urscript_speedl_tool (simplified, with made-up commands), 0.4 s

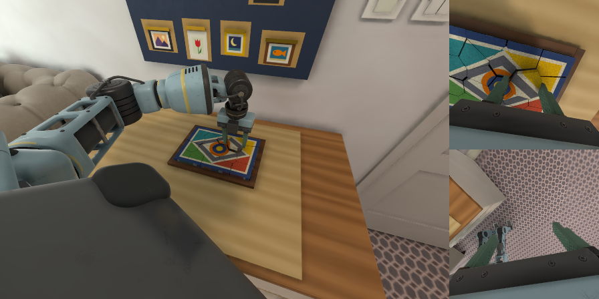R 489 144 -210, 0 100 0, 73 0 -68, 110. L 36 420 450, 1 100 1, 95 0 -31, 58. Base. Head 43 46. Camera 477, 0 71 70, 100 0 0

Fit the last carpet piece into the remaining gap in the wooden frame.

right: speedl(in_tool([0.000, 0.000, 0.000, 0.00, 0.00, 0.00]), a=5)
right: rq_move(0)
left: speedl(in_tool([-0.001, 0.000, 0.019, 0.00, 0.00, 0.00]), a=5)
left: rq_move(125)
set_base([0.000, 0.000, 0.000])
set_head([0.00, 0.00])
